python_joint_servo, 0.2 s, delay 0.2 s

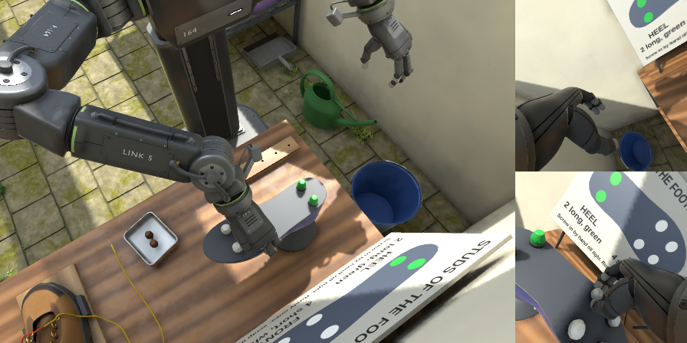R joints 115 40 -125 101 72 -47 62, 590 -163 193, -2 -1 -100, 99 15 -2, 17, tips 11 25 103, 20 55 105, 5 54 104, -8 35 48, -18 34 44. L joints 139 53 -127 133 76 -76 96, 450 205 286, 0 0 -100, -95 -32 0, 53, tips 13 -7 104, 20 -72 106, 5 -72 105, -8 -34 55, -18 -33 50. Torso joints 701. Base. Camera 762 -246 864, -39 20 -90, 52 86 -4
right.servo_j([2.002, 0.690, -2.185, 1.756, 1.258, -0.820, 1.090])
right.gripper.move(0.017)
right.move_thumb(0.011, 0.025, 0.103)
right.move_index(0.020, 0.055, 0.105)
right.move_middle(0.005, 0.054, 0.104)
right.move_ring(-0.008, 0.035, 0.048)
right.move_little(-0.018, 0.034, 0.044)
left.servo_j([2.432, 0.922, -2.221, 2.319, 1.320, -1.327, 1.677])
left.gripper.move(0.053)
left.move_thumb(0.013, -0.007, 0.104)
left.move_index(0.020, -0.072, 0.106)
left.move_middle(0.005, -0.072, 0.105)
left.move_ring(-0.008, -0.034, 0.055)
left.move_little(-0.018, -0.033, 0.050)
torso.move(0.701)
base.move(0.000, 0.000, 0.000)

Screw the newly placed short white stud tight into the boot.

right.servo_j([1.703, 0.782, -1.800, 1.452, 2.002, -0.876, -0.552])
right.gripper.move(0.018)
right.move_thumb(0.011, 0.024, 0.103)
right.move_middle(0.005, 0.054, 0.105)
right.move_ring(-0.009, 0.034, 0.049)
right.move_little(-0.018, 0.034, 0.043)
left.servo_j([2.431, 0.921, -2.221, 2.319, 1.319, -1.327, 1.678])
left.move_ring(-0.008, -0.035, 0.055)
left.move_little(-0.018, -0.032, 0.049)
